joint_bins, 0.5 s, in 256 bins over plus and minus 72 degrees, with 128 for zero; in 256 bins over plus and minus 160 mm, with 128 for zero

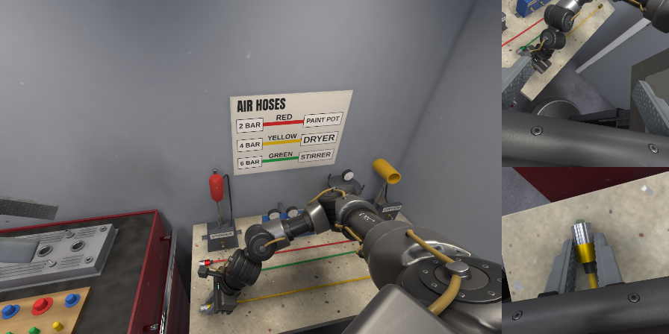R joints 55 41 -94 108 -35 -27 -110, 447 -128 17, 22 47 -85, 90 -43 0, 20. L joints 93 37 -50 118 -65 34 -63, 407 56 535, -18 -81 -56, -94 -3 34, 110. Torso joints 870. Base. Camera 123 -51 735, 68 -48 -56, -58 -82 0

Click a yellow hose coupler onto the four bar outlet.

133 131 130 134 122 127 137 0 128 128 128 128 128 128 128 255 128 128 128 128
